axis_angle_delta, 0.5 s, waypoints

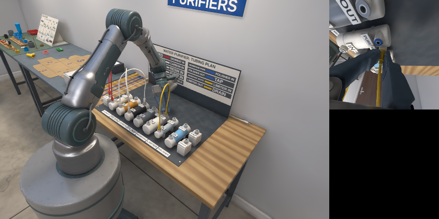R 527 166 91, -8 -53 -85, 98 -21 4, 11. Base. Camera 14 -581 727, 45 68 -57, 85 -53 4

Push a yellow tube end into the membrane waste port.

position: 0.0 0.0 -0.9; rotation: 1.00 -0.09 -0.03 0.6; gripper: 0.0
base: 0.0 0.0 0.0
